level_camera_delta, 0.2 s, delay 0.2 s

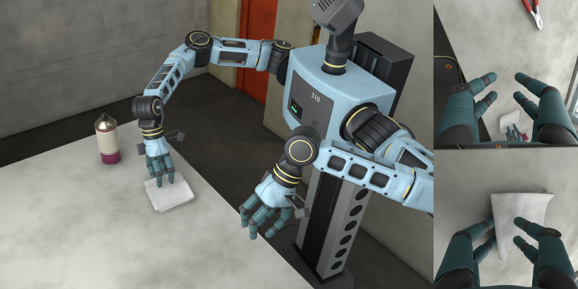R -138 825 870, 17 93 -33, 42 -37 -83, 26, tips 19 -21 131, 19 21 131, -19 21 131, -19 -21 131. L 110 691 580, -33 93 -17, -82 -38 -42, 28, tips 19 22 131, 19 -22 131, -19 -22 131, -19 21 131. Camera 847, 2 62 78, 100 -3 0

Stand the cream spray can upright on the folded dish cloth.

R497475504500500501506t500497500i500503500m500504500r500497500 L500500500t500500500i500500500m500500500r500500500
